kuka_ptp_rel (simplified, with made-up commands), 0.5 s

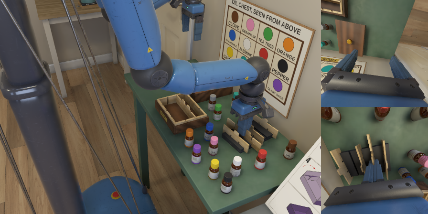R joints -1 8 76 0 -83 -97, 477 -209 43, 1 0 -100, -99 -13 -1, 3. L joints 2 13 99 0 -112 -2, 505 231 210, 0 0 -100, 0 100 0, 94. Torso joints 831. Base. Camera -34 -762 657, 30 75 -59, 92 -38 -1

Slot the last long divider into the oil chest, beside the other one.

R: PTP_REL {A1 -3.73, A2 -4.19, A3 17.23, A4 0.50, A5 -13.19, A6 4.55}
R: GRIP(0.3)
L: PTP_REL {A1 0.05, A2 -0.02, A3 0.04, A4 0.02, A5 -0.01, A6 -0.04}
